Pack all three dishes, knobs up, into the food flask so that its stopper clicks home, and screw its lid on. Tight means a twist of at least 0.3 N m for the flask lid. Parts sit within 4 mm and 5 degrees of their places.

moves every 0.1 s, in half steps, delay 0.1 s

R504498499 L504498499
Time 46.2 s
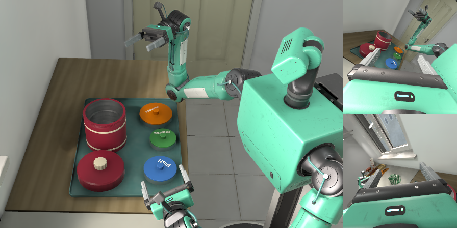C541 R470698564432506427431529567110e513784620 L494736453476508597590466525110e572799392

B495502496
B483508485
B469516471
B461522463
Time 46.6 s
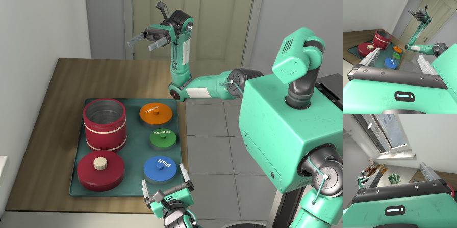C541 R474699568430507429433530568110e517784622 L496737456479508597591465523110e573799392

B461521464
B469516472
B484508485
hold
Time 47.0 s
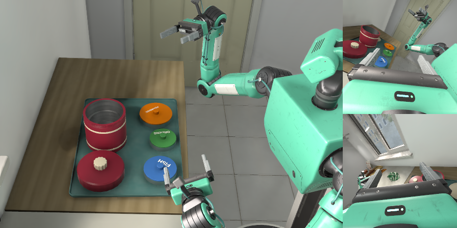C541 R501697579424506436440529574110e547784629 L512735465487508599593466514110e579799395

hold
hold
hold
hold
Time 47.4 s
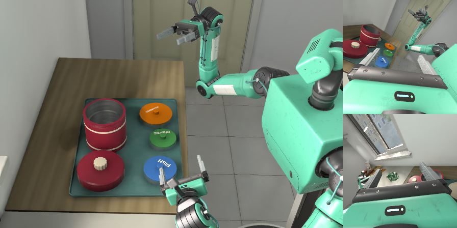C541 R497698579424507436440530574110e548784629 L508736466488508599593465514110e579799395

hold
hold
hold
hold
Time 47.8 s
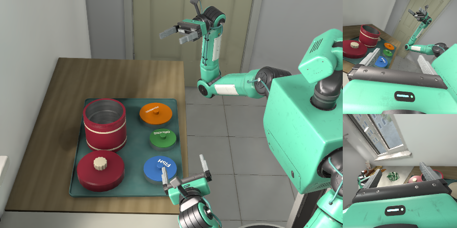C541 R499698579424506436440529574110e548784629 L510736465488508599593466514110e579799395

hold
R503514497505502493460
R501534494510504481460
R498558490513508475460
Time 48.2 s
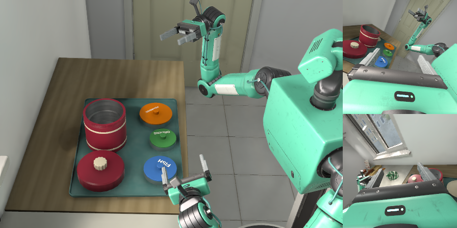C541 R498700579423511437442530576087e549784630 L510736466488508599593466514110e579799395

R497574488516508470472
R495588485518508468500
R497594484518508468500
R497598486518510468500
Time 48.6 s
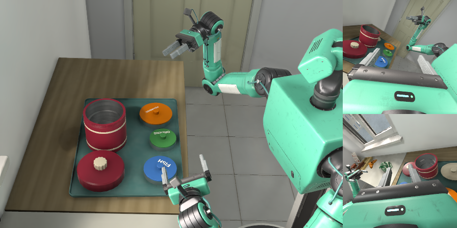C541 R497716577425534444453533582048e554784633 L510736466488508599593466514110e579799395

R497596486517510466500
R497592486518508468500
R499594486518508468500
R499594488518508468500
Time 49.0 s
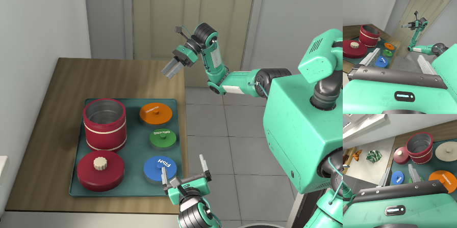C541 R496737574432557454466532589048e560785636 L510736466488508599593466514110e579799395

R499594488518510468500e523468532
R499594488518510468500e524448544
R502590489518508468500
R502592489518508468500
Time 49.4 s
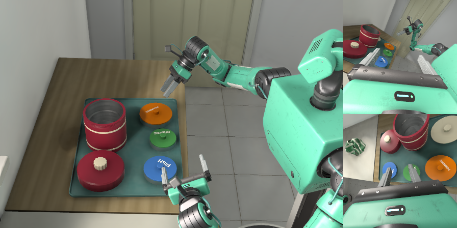C541 R495757571446577466480527594048e566779642 L510736466488508599593466514110e579799395

R502590489518508468500
R502592489518510468500
R502588491518510468500
R504588491516508468500e461484488
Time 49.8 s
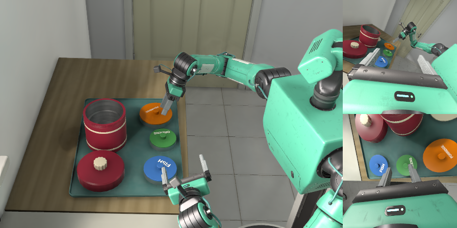C541 R494777569465591480491518598048e563770646 L510736466488508599593466514110e579799395

R504586491516508468500e457494483
R504584491516510468500e455500479
R505576495516510470500e456506475
R507558494514506472500e460508474
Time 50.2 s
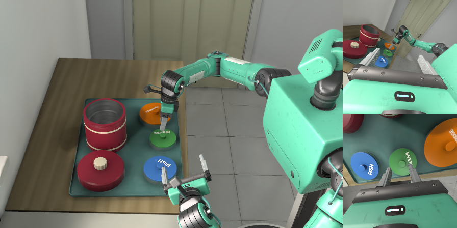C541 R494795567487599493501507600048e555767644 L510736466488508599593466514110e579799395

R507540496511504477500e465502479
R506518499508504488500e479498488
hold
R504498499500500500500
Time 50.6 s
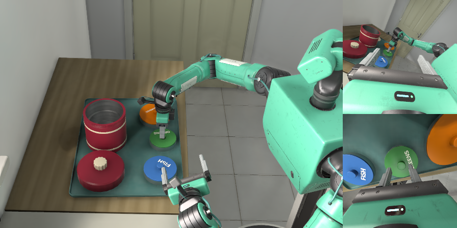C541 R495803567500600500504500600048e549767641 L509736466488508599593466514110e579799395

hold
R502500500
R503510503e501488506
R503522505500500500495e503476514
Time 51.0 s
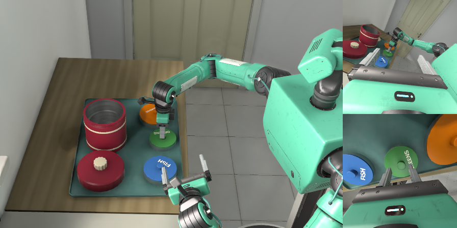C541 R495803567500600500504500600048e549767641 L510736466488508599593466514110e579799395

R506526507
R505526503500500500488
R504518501
R502510500
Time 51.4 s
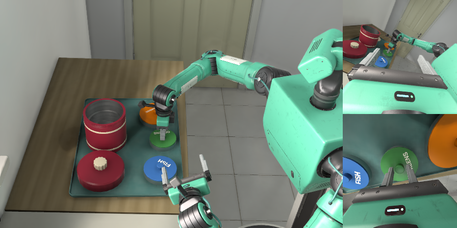C541 R495809568501600500504500600036e550764643 L510736466488508599593466514110e579799395

hold
hold
R503498497500500502464
hold
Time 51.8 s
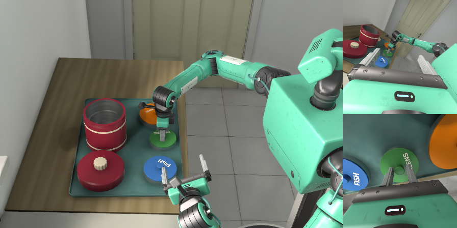C541 R495810568500600500504500600028e550764643 L510736466488508599593466514110e579799395

hold
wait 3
R502478500
R500452500
R493420497
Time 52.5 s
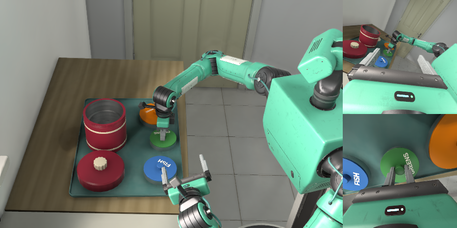C541 R495809568500600500504500600027e550764643 L510736466488508599593466514110e579799395

R489400498e469462497
R479390498e461442498
R467390501498502500500e458438493
R455398500e453448483
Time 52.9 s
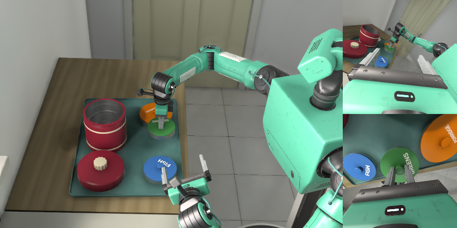C541 R492790568500600501504499600027e545756643 L510736466488508599593466514110e579799395

R443406500e447456473
R428416499500500500500e444458467
R416428500e443454463
R406444502e447456462
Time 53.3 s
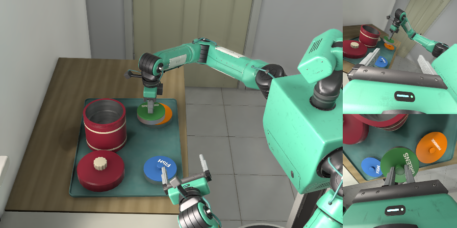C541 R480771568500600500504500600027e535745638 L510736466488508599593466514110e579799395

R400460501e446454457
R394476502e449454456
R390488503e445470444
R392506503e446490438
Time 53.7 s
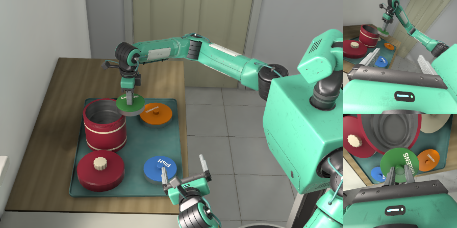C541 R459762568501600500504500600027e524735630 L510736466488508599593466514110e579800395

R400520501
R425528502
R453530500
R482520500
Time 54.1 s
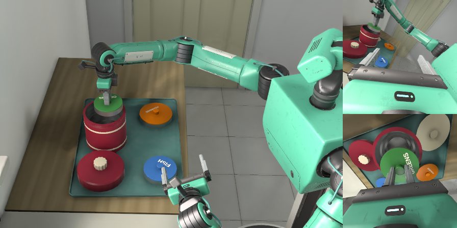C541 R438765569501600500504500600027e515734619 L509736465488508599593465514110e579799395

hold
hold
hold
hold
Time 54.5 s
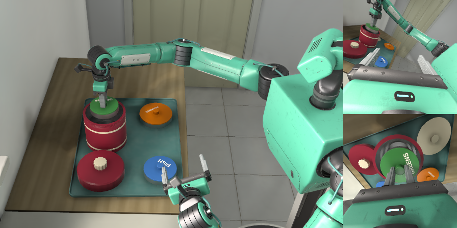C541 R436768569500600500504500600027e514735617 L510736466488508599593466514110e579799395

hold
R503494497
R505494497
R505494497
hold
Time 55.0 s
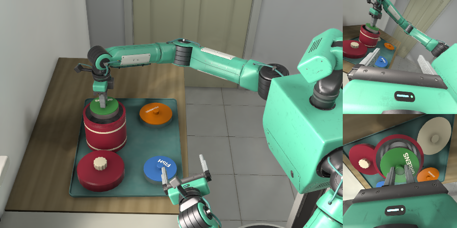C541 R436768569500600500504500600027e514735617 L510736466488508599593466514110e579799395

hold
R503512495
R502532491
R503556493
R503570495
